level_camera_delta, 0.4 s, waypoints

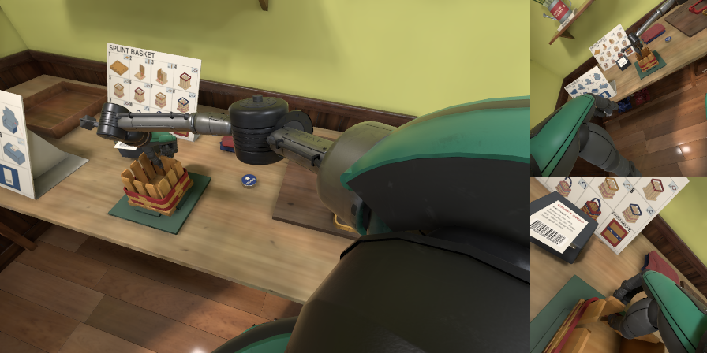R -292 477 496, 3 100 -5, 24 4 97, 12, tips 15 33 125, 24 59 125, 6 60 124, -10 41 58, -22 40 53. L -562 81 -155, -1 100 -1, -9 -1 -100, 96, tips 15 12 123, 21 -106 124, 4 -106 125, -13 -107 122, -28 -104 102. Base. Head -44 45. Camera 568, 3 73 68, 100 -4 0

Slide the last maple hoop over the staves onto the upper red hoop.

R500492498500500501508t500496499i500505500m500505501r500499508l501499505 L500500500500499500500 B500500501
